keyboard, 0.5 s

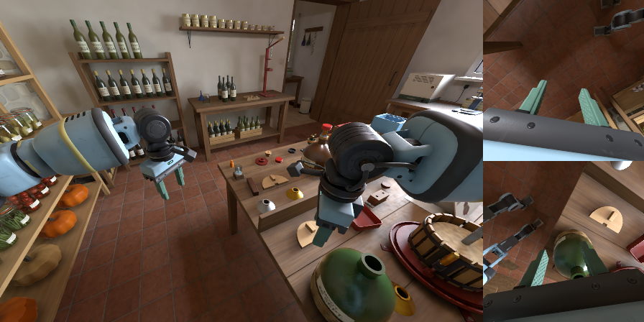R 179 336 218, 0 100 1, 40 -1 92, 56. L -213 354 366, 0 100 0, -42 0 -91, 56. Base. Camera 635, 0 57 82, 100 0 0

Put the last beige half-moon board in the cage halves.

B 144 35 -16.5
